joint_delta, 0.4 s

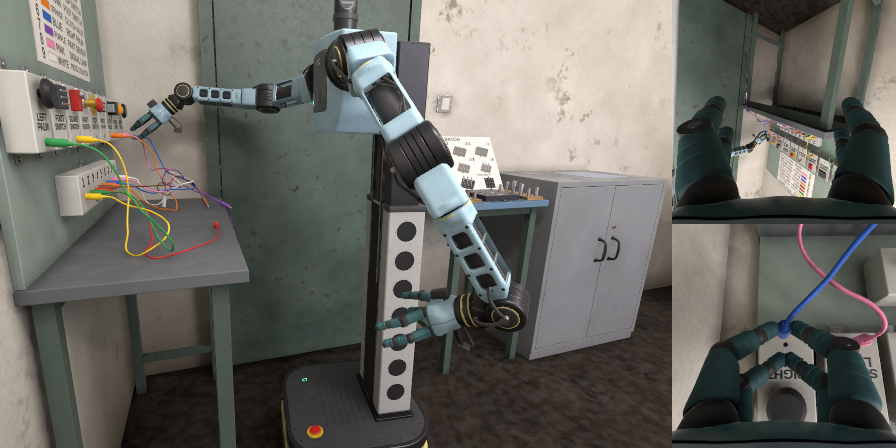R joints 72 58 -64 55 91 -45 -110, 700 -492 1078, 76 10 -64, -13 99 0, 8, tips 18 -11 130, 19 13 131, -19 6 128, -19 -4 128. L joints -13 50 -118 43 67 98 -97, 3 365 724, 64 -67 -39, 68 72 -12, 112, tips 19 66 131, 19 -66 131, -19 -66 131, -19 66 131. Torso joints 760. Base. Camera 290 1053 1101, -20 -95 -24, -98 20 2

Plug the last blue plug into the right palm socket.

R485477535460554523402492t500520490i500466478m500478486r500523485 Lt500500500r500500500 B500500500
